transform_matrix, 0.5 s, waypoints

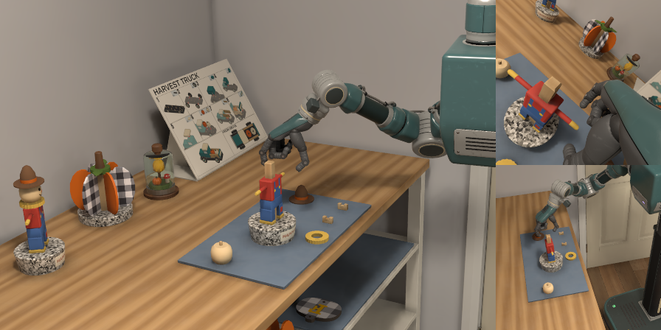R 514 -114 163, -1 14 -99, 99 13 1, 39, tips 15 10 116, 15 86 119, 6 43 74, -10 40 66, -22 39 60. Base. Camera -116 1485 816, 39 -85 -35, -92 -40 -5
matrix: -0.127 0.992 -0.011 0.514 0.982 0.128 0.139 -0.114 0.139 0.007 -0.990 0.163; gripper: 0.039; thumb: 0.015 0.010 0.116; index: 0.015 0.086 0.119; middle: 0.006 0.043 0.074; ring: -0.010 0.040 0.066; little: -0.022 0.039 0.060
base: 0.000 0.000 0.000

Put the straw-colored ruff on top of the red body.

matrix: -0.467 0.883 -0.047 0.485 0.877 0.469 0.101 -0.131 0.111 0.006 -0.994 0.187; gripper: 0.049; thumb: 0.016 0.003 0.124; index: 0.015 0.090 0.125; ring: -0.010 0.040 0.065; little: -0.021 0.039 0.060
